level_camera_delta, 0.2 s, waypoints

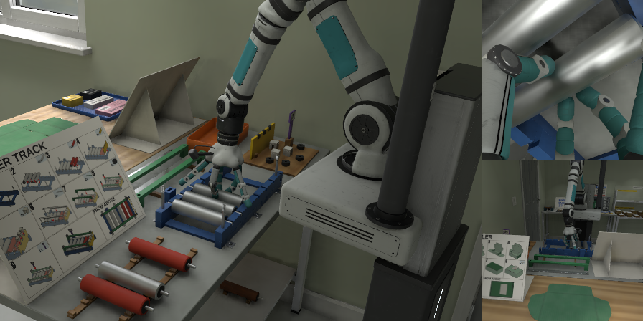R -10 702 1286, -8 99 -12, 43 14 89, 32, tips 0 -25 146, 108 -35 134, 11 20 145, -10 20 145, -104 -34 137. Base. Camera 756, 3 42 91, 100 -7 0

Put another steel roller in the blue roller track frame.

R500500500500500500485t500508496i502499498m498493497r503494497l498499499
